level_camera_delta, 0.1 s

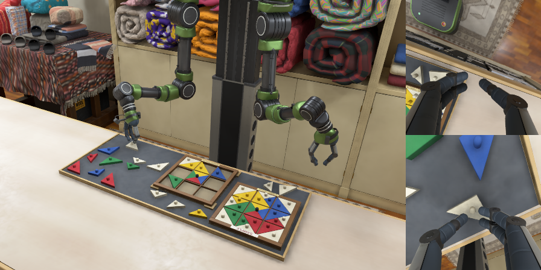R -314 857 1522, -1 100 0, -62 -1 79, 18, tips 0 -18 146, 12 17 146, -12 17 146. L 499 771 1226, 0 100 0, 98 0 -19, 20, tips 0 19 146, 12 -18 146, -12 -18 146. Base. Camera 1809, 1 48 88, 100 -3 0

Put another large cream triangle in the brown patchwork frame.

R500513498500500500491t500504500i500496500m500496500 L500500500500500500501t500500500i500499500m500499500 B500500500
